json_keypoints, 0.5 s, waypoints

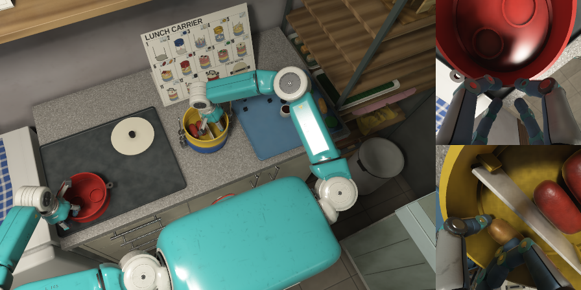R 482 -110 86, 2 -29 -96, 100 4 1, 66, tips 0 -37 123, -17 0 79, 0 43 123, 11 0 102. L 334 479 83, 1 -2 -100, 2 -100 2, 27, tips 0 20 123, 20 0 123, 0 -21 123, -21 0 123. Base. Camera -93 126 1156, 40 -17 -90, -38 -93 0
{"right": {"points": [479.8, -75.4, 200.5, 438.7, -112.0, 85.5, 524.9, -108.6, 85.9], "thumb": [0.0, -36.8, 123.1], "index": [-17.1, 0.0, 78.5], "middle": [0.0, 43.0, 123.3], "ring": [10.8, 0.0, 101.9]}, "left": {"points": [332.5, 481.8, 202.7, 334.2, 455.4, 83.3, 333.0, 502.7, 82.2], "thumb": [0.0, 20.3, 122.7], "index": [20.1, 0.0, 122.7], "middle": [0.0, -20.5, 122.7], "ring": [-20.6, 0.0, 122.8]}, "base": [0.0, 0.0, 0.000]}

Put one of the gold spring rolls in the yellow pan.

{"right": {"points": [479.9, -76.2, 195.1, 434.3, -112.9, 80.0, 529.7, -109.1, 80.6], "thumb": [0.0, -45.3, 123.6], "index": [-17.5, 0.0, 79.5], "middle": [0.0, 45.8, 123.2], "ring": [14.1, 0.0, 98.6]}, "left": {"points": [332.4, 481.7, 202.8, 334.1, 455.3, 83.3, 332.9, 502.7, 82.3], "thumb": [0.0, 20.1, 122.6], "index": [20.6, 0.0, 122.7], "middle": [0.0, -20.3, 122.6], "ring": [-20.8, 0.0, 122.8]}}
